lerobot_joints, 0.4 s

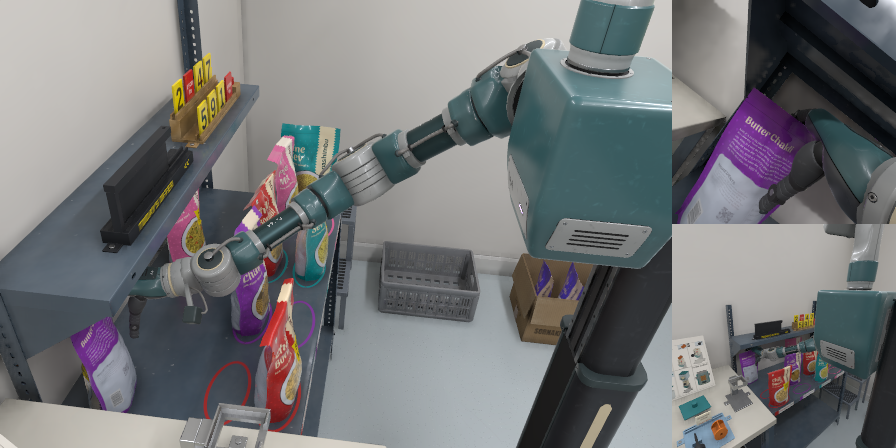R joints 48 14 -74 55 -45 -28 106, 747 19 194, 63 15 -76, 74 18 65, 96, tips 15 -22 117, 21 112 121, 4 112 122, -12 113 118, -28 112 96. Torso joints 789. Base. Camera 302 646 850, 6 -83 -55, -99 -11 5
{"j1.pos": 48.4, "j2.pos": 14.0, "j3.pos": -74.0, "j4.pos": 55.4, "j5.pos": -45.1, "j6.pos": -27.7, "j7.pos": 106.4, "grip.pos": 100, "thumb_x.pos": 15.1, "thumb_y.pos": -22.4, "thumb_z.pos": 117.2, "index_x.pos": 20.8, "index_y.pos": 112.2, "index_z.pos": 120.8, "middle_x.pos": 3.6, "middle_y.pos": 112.5, "middle_z.pos": 122.3, "ring_x.pos": -12.3, "ring_y.pos": 112.9, "ring_z.pos": 118.4, "little_x.pos": -28.5, "little_y.pos": 112.2, "little_z.pos": 96.3, "t1.pos": 789.4, "forward.pos": 0.0, "left.pos": 0.0, "turn_left.pos": 0.0}

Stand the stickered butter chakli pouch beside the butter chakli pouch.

{"j1.pos": 52.9, "j2.pos": 10.6, "j3.pos": -77.8, "j4.pos": 47.9, "j5.pos": -29.2, "j6.pos": -23.7, "j7.pos": 97.0, "grip.pos": 100, "thumb_x.pos": 15.1, "thumb_y.pos": -11.9, "thumb_z.pos": 122.7, "index_x.pos": 20.8, "index_y.pos": 96.9, "index_z.pos": 125.2, "middle_x.pos": 3.6, "middle_y.pos": 98.9, "middle_z.pos": 125.2, "ring_x.pos": -12.3, "ring_y.pos": 99.2, "ring_z.pos": 121.4, "little_x.pos": -28.2, "little_y.pos": 97.8, "little_z.pos": 106.1, "t1.pos": 789.3, "forward.pos": 0.0, "left.pos": -0.2, "turn_left.pos": 0.0}
